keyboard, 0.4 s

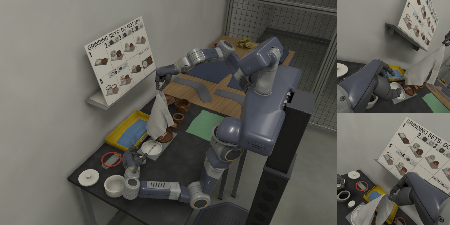R -40 765 1140, -28 96 -7, -94 -26 23, 0, tips 15 38 125, 17 53 126, 7 45 63, -10 43 56, -22 41 51. L -128 989 929, 51 31 80, 80 18 -58, 25, tips 15 -19 124, 15 -75 126, 7 -44 74, -10 -40 66, -22 -39 59. Base. Camera 1170, 0 63 78, 100 -1 0

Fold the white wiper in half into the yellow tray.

R> d7 r18 s10 q6 L> d10 s2 i4 e3 l5 z3
